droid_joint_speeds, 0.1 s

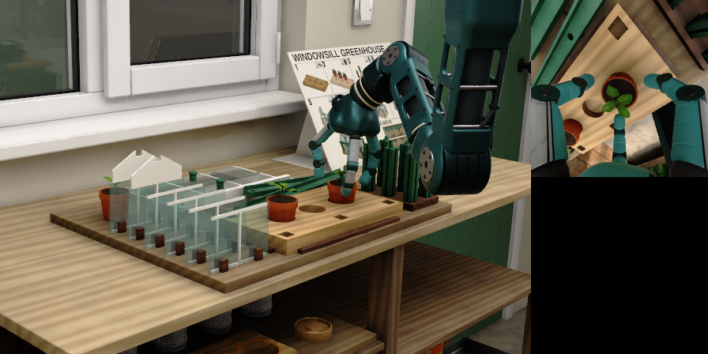R joints 58 3 121 34 -89 140, 333 -260 987, 13 -3 -99, -98 13 -13, 79, tips 0 -48 152, 41 24 152, -41 24 152. Torso joints 794. Base. Camera -54 1202 1380, 34 -91 -25, -94 -35 3

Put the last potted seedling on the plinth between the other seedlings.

[0.02, 0.14, 0.21, 0.02, -0.30, 0.18, 0.47, 0.000, 0.000, 0.000, 0.000, 0.000, 0.000, 0.000, 0.000, 0.000, 0.000, 0.000, 0.000, 0.00]
